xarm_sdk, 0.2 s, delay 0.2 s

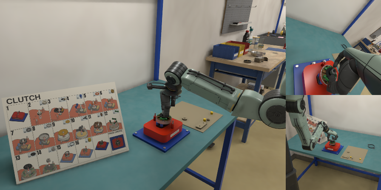R 592 180 117, -1 0 -100, 88 -47 -1, 17, tips 21 30 130, 25 80 131, 8 52 83, -13 49 74. Base. Camera -148 694 587, 81 -43 -39, -46 -89 3
arm.set_servo_cartesian([591.6, 179.7, 117.3, -179.7, 0.4, 61.8])
arm.set_gripper_position(126)
arm.move_thumb(20.8, 29.8, 129.7)
arm.move_index(24.7, 80.1, 131.1)
arm.move_middle(8.3, 52.0, 82.8)
arm.move_ring(-13.4, 49.2, 73.7)
base.move(0.0, 0.0, 0.0)

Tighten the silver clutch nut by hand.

arm.set_servo_cartesian([593.0, 179.9, 116.8, -180.2, 0.1, 85.4])
arm.set_gripper_position(94)
arm.move_thumb(21.7, 33.4, 128.6)
arm.move_index(23.8, 79.6, 130.7)
arm.move_middle(8.3, 52.0, 88.8)
arm.move_ring(-13.3, 48.5, 79.7)
